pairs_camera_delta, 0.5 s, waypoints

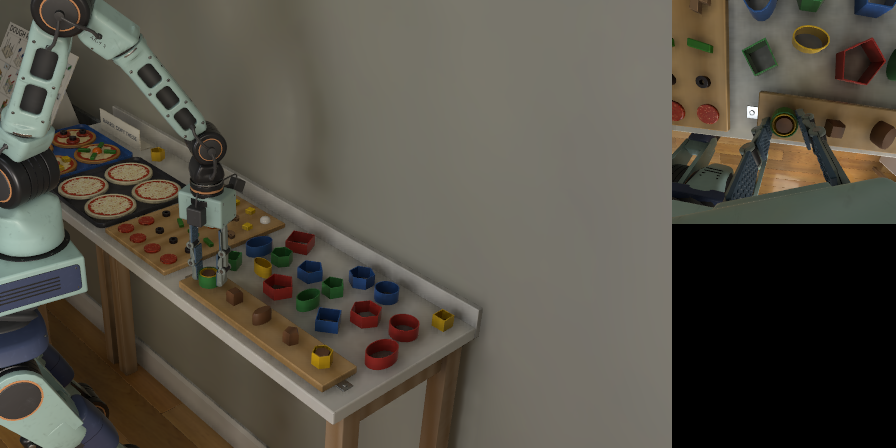R -253 94 1723, -5 87 49, 92 23 -33, 42. Base. Camera 968, 5 -88 -48

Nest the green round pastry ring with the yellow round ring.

position x=+0 y=+1 z=+0 rotation rx=+0.0 ry=+0.1 rz=-0.2 grip=+15
